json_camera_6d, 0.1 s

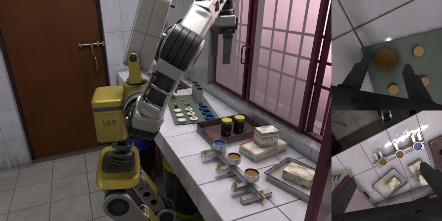R 168 -170 833, 4 92 40, -12 -39 91, 110. L 40 -138 1871, 12 79 60, 94 10 -31, 57. Base. Camera 1506, -4 -92 -40
{"right": {"position": [0.168, -0.170, 0.833], "rotation": [-0.992, 0.082, -0.098, -0.123, -0.392, 0.912], "gripper": 0.110}, "left": {"position": [0.040, -0.138, 1.871], "rotation": [0.309, -0.602, 0.736, 0.944, 0.100, -0.315], "gripper": 0.057}, "base": [0.000, 0.000, 0.000]}

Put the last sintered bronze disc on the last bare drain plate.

{"right": {"position": [0.168, -0.170, 0.834], "rotation": [-0.992, 0.082, -0.098, -0.123, -0.392, 0.912], "gripper": 0.110}, "left": {"position": [0.041, -0.121, 1.881], "rotation": [0.308, -0.602, 0.736, 0.944, 0.099, -0.314], "gripper": 0.057}, "base": [0.000, 0.000, 0.000]}
